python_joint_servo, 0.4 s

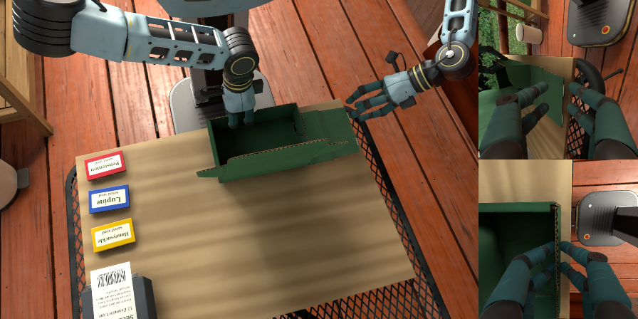R joints 116 20 -117 120 -80 63 94, 350 -29 805, 5 0 -100, -100 2 -5, 1, tips 19 -7 132, 19 9 132, -19 9 132, -19 -8 131. L joints 104 83 -124 106 -44 64 93, 387 263 792, -8 -72 -69, -5 69 -72, 28, tips 18 22 131, 19 -22 131, -19 -22 131, -19 22 131. Torso joints 565. Base. Camera 773 -133 1560, -39 10 -92, 24 97 0
right.servo_j([2.018, 0.342, -2.049, 2.093, -1.389, 1.107, 1.635])
right.gripper.move(0.001)
right.move_thumb(0.019, -0.007, 0.132)
right.move_index(0.019, 0.009, 0.132)
right.move_middle(-0.019, 0.009, 0.132)
right.move_ring(-0.019, -0.008, 0.131)
left.servo_j([1.808, 1.446, -2.160, 1.844, -0.767, 1.125, 1.629])
left.gripper.move(0.028)
left.move_thumb(0.018, 0.022, 0.131)
left.move_index(0.019, -0.022, 0.131)
left.move_middle(-0.019, -0.022, 0.131)
left.move_ring(-0.019, 0.022, 0.131)
torso.move(0.565)
base.move(0.000, 0.000, 0.000)

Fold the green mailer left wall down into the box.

right.servo_j([1.930, 0.367, -1.947, 1.809, -1.065, 1.320, 1.292])
right.gripper.move(0.000)
right.move_thumb(0.019, 0.020, 0.113)
right.move_index(0.019, -0.031, 0.100)
right.move_middle(-0.019, -0.029, 0.101)
right.move_ring(-0.019, 0.030, 0.101)
left.servo_j([1.750, 1.272, -2.157, 1.635, -0.582, 1.293, 1.691])
left.move_middle(-0.019, -0.022, 0.130)
left.move_ring(-0.019, 0.023, 0.130)
